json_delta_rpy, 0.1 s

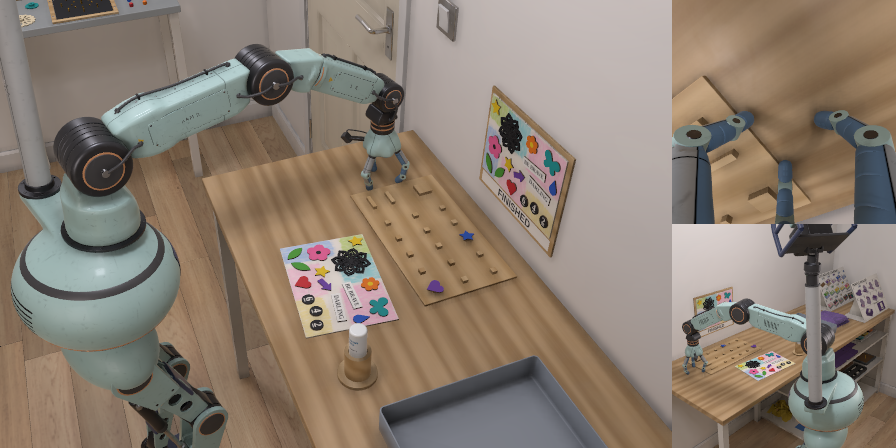R 674 -58 815, 1 1 -100, 98 20 1, 74, tips 0 -46 147, 40 23 146, -37 24 146. Base. Camera -369 -1191 1968, 47 60 -65, 78 -62 -1

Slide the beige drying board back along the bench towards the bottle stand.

{"arm": {"position": {"x": -3.2, "y": -14.4, "z": 0.0}, "grip": 0.55}}
